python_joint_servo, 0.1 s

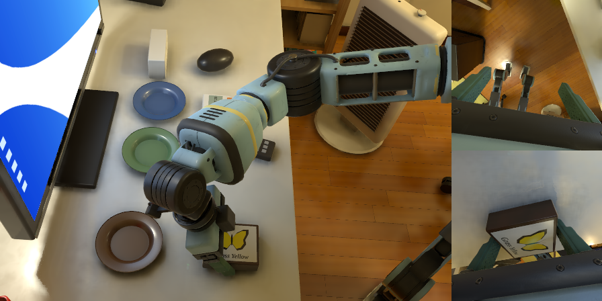R joints 93 52 -56 69 93 -106 59, 522 -401 15, -32 32 -89, -70 -71 -1, 85. L joints 147 8 -83 92 -67 98 -93, 431 -34 287, 0 0 -100, 0 -100 0, 110. Torso joints 291. Camera 812 -190 764, -46 -40 -79, -73 68 9
right.servo_j([1.624, 0.914, -0.970, 1.211, 1.623, -1.849, 1.032])
right.gripper.move(0.085)
left.servo_j([2.572, 0.134, -1.455, 1.603, -1.163, 1.716, -1.618])
left.gripper.move(0.110)
torso.move(0.291)

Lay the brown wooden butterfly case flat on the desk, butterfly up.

right.servo_j([1.623, 0.911, -0.973, 1.205, 1.619, -1.852, 1.031])
right.gripper.move(0.094)
left.servo_j([2.572, 0.132, -1.456, 1.602, -1.163, 1.717, -1.618])
